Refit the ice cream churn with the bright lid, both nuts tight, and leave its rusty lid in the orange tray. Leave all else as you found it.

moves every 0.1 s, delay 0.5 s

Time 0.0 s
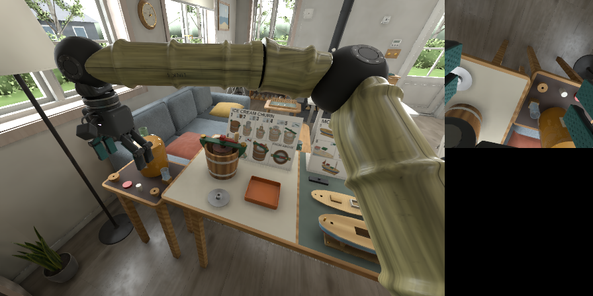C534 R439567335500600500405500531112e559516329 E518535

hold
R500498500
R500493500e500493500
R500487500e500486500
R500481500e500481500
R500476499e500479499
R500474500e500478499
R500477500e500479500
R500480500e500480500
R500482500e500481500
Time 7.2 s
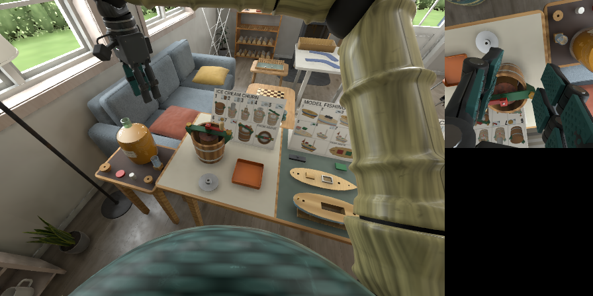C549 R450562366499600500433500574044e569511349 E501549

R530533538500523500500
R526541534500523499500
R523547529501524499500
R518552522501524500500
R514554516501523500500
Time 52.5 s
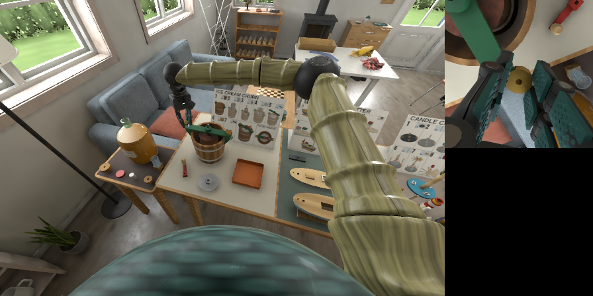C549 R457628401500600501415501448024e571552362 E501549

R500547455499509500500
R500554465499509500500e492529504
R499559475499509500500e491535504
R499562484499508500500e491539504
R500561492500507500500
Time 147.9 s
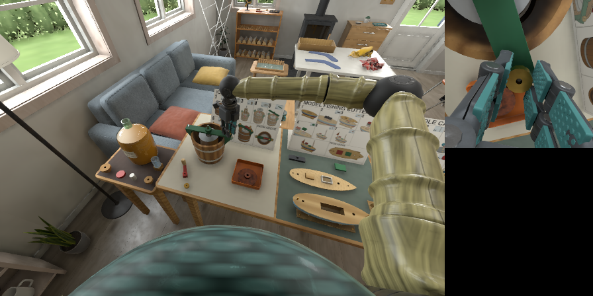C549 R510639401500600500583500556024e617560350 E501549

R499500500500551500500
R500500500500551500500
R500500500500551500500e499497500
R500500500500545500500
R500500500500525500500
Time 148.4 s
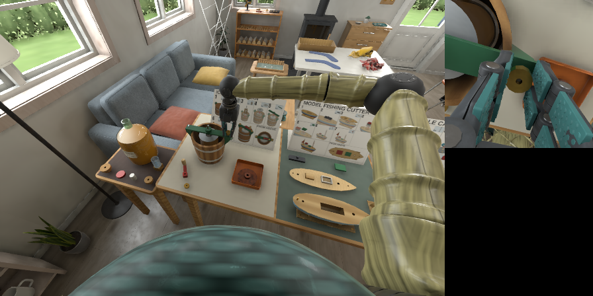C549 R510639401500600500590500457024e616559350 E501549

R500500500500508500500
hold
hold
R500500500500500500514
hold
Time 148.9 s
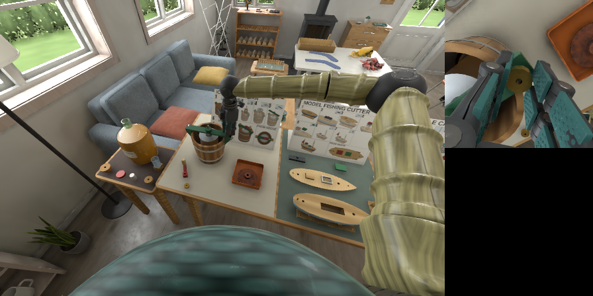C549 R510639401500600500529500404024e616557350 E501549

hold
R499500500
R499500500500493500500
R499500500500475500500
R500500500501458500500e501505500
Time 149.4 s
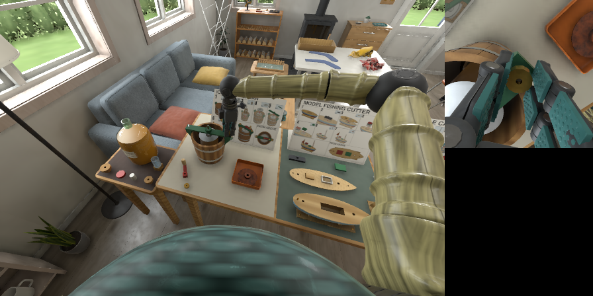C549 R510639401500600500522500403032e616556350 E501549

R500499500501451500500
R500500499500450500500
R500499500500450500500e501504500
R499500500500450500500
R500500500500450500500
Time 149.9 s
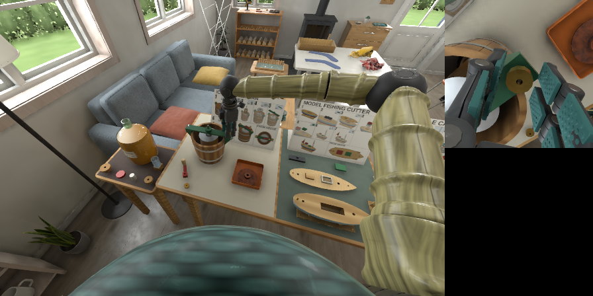C549 R510639401500600500546500411038e616557350 E501549

R500500499500450500500e501505500
R500500499500450500500
R500500500500450500500
R500500500501450500500e501505500
R499500500501450500500
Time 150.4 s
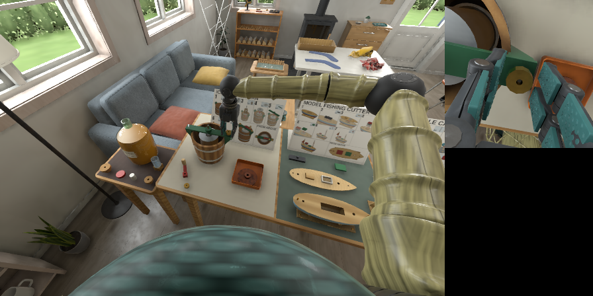C549 R510639401500600500599500485038e617559350 E501549

R499500500500449500500
R499499500500450500500
R499499500500450500500e501505500
R500499500500450499500
R500501500500450499500
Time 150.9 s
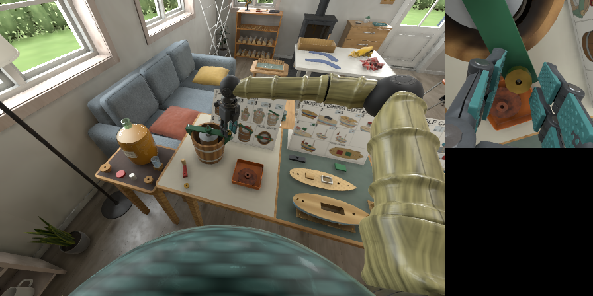C549 R510639401500600500571500571038e617561350 E501549

R500501499500450500500
R500500499500450500500e502503499
R500499500500450500500
R500500500500450500500
R499500500500450500500e501503500
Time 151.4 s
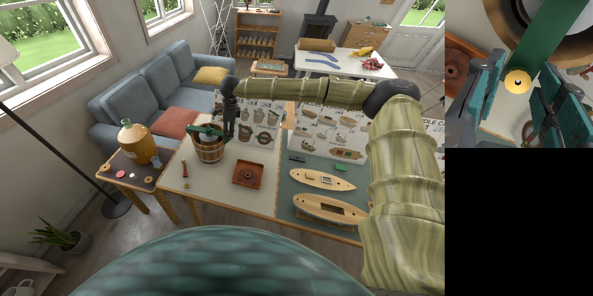C549 R510639401500600500484500599038e617562350 E501549

R499500499500450500500
R500500500500450500500
R500499500501450500500e500502500
R499499500501451500500
R499500500500467500500
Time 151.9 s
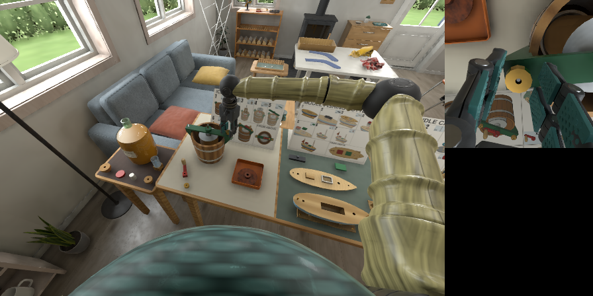C549 R510638401500600500411500545038e617563350 E501549

R500500500500486500500
hold
hold
R499499500500501500462
hold
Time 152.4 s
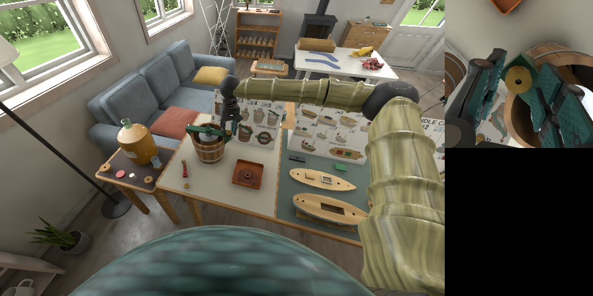C549 R510639401500600500409500458038e618564350 E501549

hold
hold
R499500500500501500500
R499500500500517500500e500501500
R499500500500537500500
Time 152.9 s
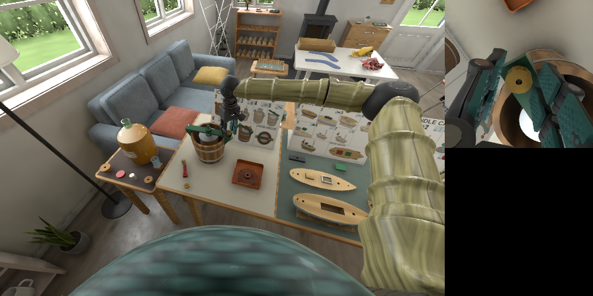C549 R510639401500600500412500453032e618564350 E501549

R499500500500548500500e500500500
R499500500500551500500
R499500500500551500500
R499500500500551500500e500499500
R499500500500551500500
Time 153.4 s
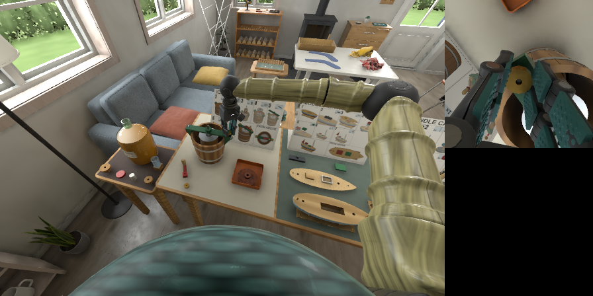C549 R510638401500600500405500469024e617564350 E501549

R499500500500551500500
R499500500500550500500e500500500
R499500500500550501500
R499500500500551501500
R499500500500551500500e500498500
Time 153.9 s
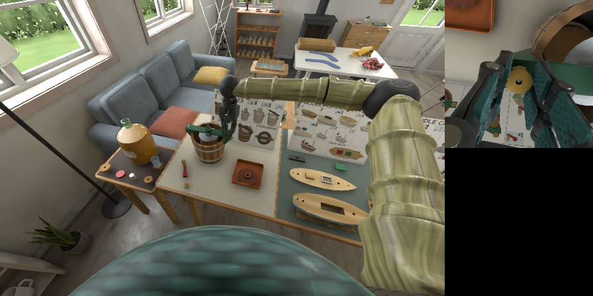C549 R510639401500600500420500559024e617563350 E501549

R499500500500551500500
R499500500500551500500
R499500500500551500500e500500500
R499500500500551501500
R499500500500551501500
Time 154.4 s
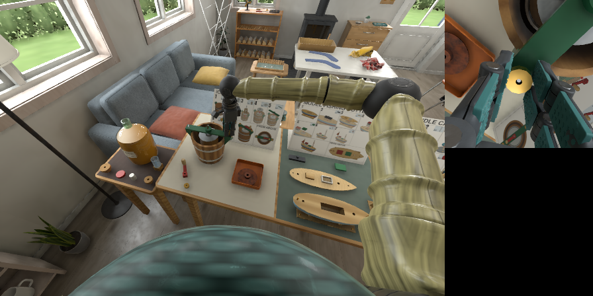C549 R510639401500600500501500600024e617562350 E501549

R499500500500551500500
R499500500500550500500e500499500
R499500500500550500500
R499500500500551500500
R499500500500551500500
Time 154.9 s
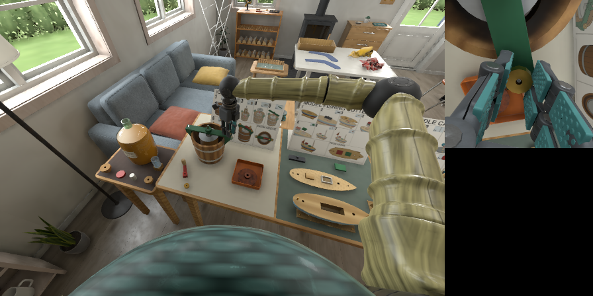C549 R510639401500600500582500557024e617561350 E501549

R499500500500551500500e502500499
R499500500500551500500
R499500500500551500500
R499500500500551500500
R499500500500541500500
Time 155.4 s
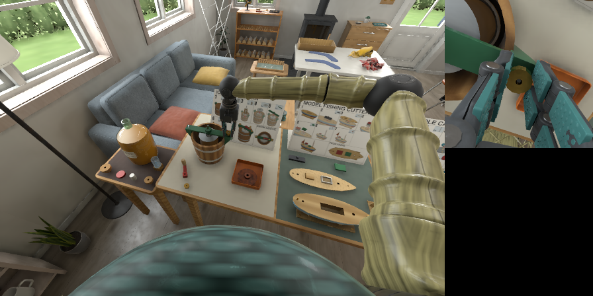C549 R510639401500600500594500466024e616559350 E501549

R499500500500521500500e502501499
hold
hold
hold
R499500500500500500514
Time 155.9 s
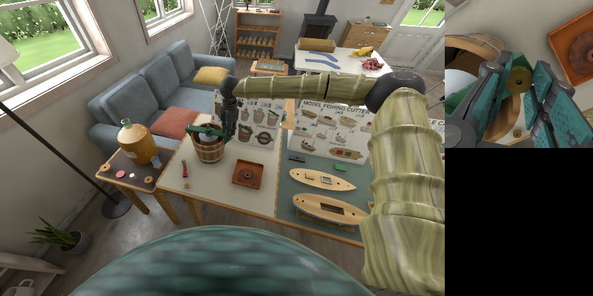C549 R510639401500600500528500404024e616557350 E501549

hold
hold
hold
R500500499500490500500
R500500499500471500500
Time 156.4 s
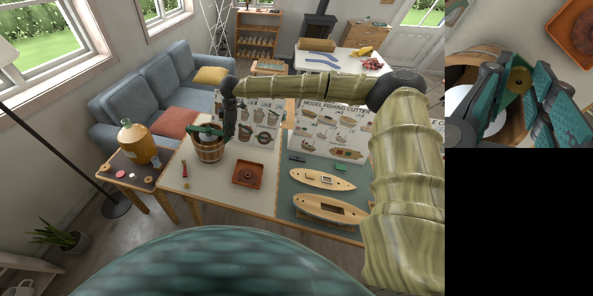C549 R510639401500600500517500402024e616557350 E501549

R500500500500456500500
R500499500500450500500e501504500
R500499500500450500500
R500500500500450500500
R500500500500450500500e501504500
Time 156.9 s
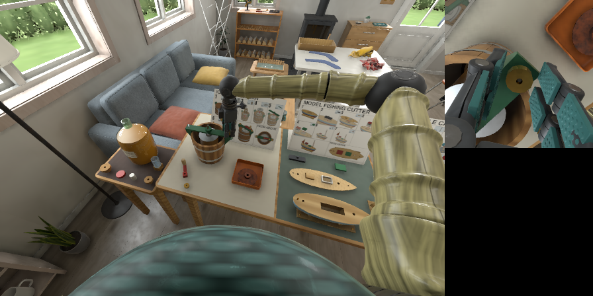C549 R510639401500600500528500404038e616557350 E501549

R500500500500449500500
R500500500500450500500
R500500500500450500500e501505500
R499500499500450500500
R499500499500450500500
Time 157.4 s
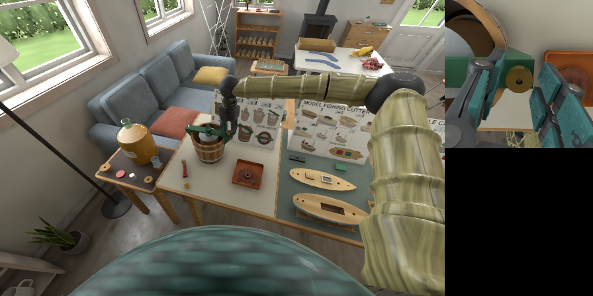C549 R510639401500600500594500465038e616559350 E501549

R500499500500450500500e501504500
R500500500500450500500
R500500500500450500500
R499500500500450500500
R499499500500450500500e501505500
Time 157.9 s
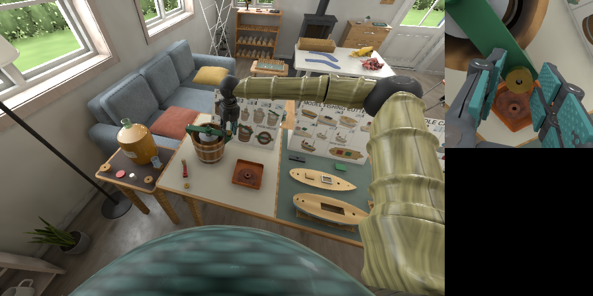C549 R510639401500600500583500555038e617560350 E501549

R500500500500450500500
R500501500500450500500
R500500500500450500500
R499499499500450500500e500502500
R500499499500450500500
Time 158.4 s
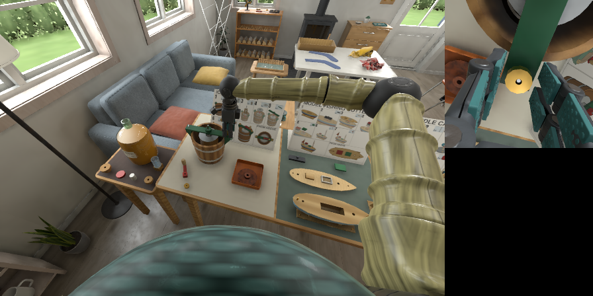C549 R510639401500600500504500600038e617562350 E501549

R500500500500450500500e501506500
R500500500500450500500
R499501500500449500500
R499500500501450500500
R499499500501453500500e500502500
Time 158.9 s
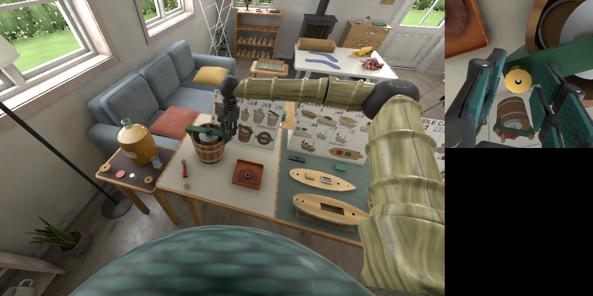C549 R510639401500600500422500562038e618563350 E501549

R500499500500471500500
R500500500500489500500
hold
hold
R499500499500501500462
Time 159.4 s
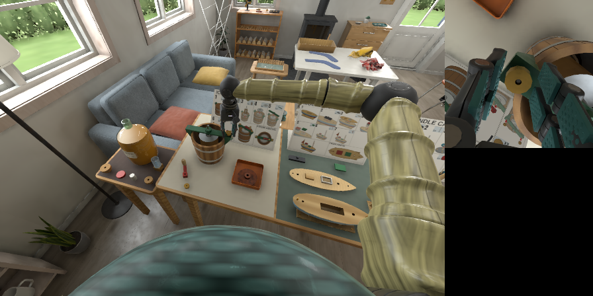C549 R510639401500600500403500474038e618565350 E501549

hold
hold
hold
R499499500500503500500
R499499500500521500500
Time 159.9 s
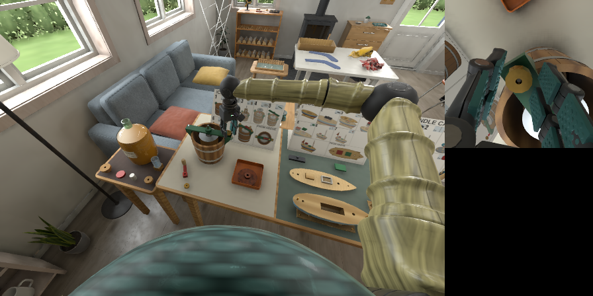C549 R510639401500600500410500457038e618565350 E501549

R499499500500540500500
R499499500500549500500e500500500
R499499500500551500500
R499499500500551500500
R499499500500551500500
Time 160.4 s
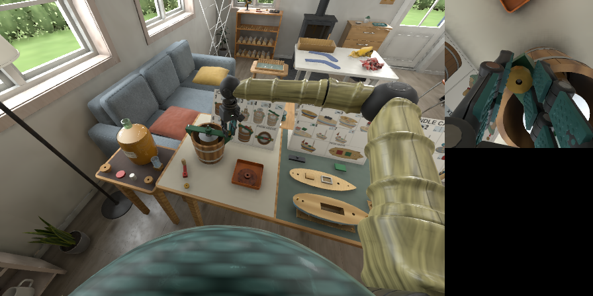C549 R510639401500600500407500463024e618564350 E501549

R499499500500551500500e500500500
R499499500500551500500
R499499500500551501500
R499499500500551501500
R499499500500551501500e500500500
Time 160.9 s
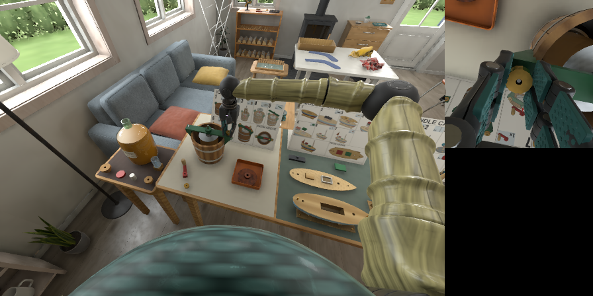C549 R510639401500600500414500551024e617563350 E501549

R499499500500550501500
R499499500500550501500
R499499500500551500500e500500500
R499499500500551500500
R499499500500551501500
